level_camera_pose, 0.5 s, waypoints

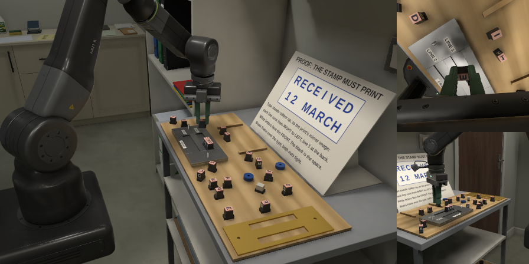R 13 472 993, 0 100 0, 99 0 -10, 17. Base. Camera 554, 0 46 89, 100 0 0
R503618498500600500599500490017 B500500500

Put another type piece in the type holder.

R504619490500600500595500531012
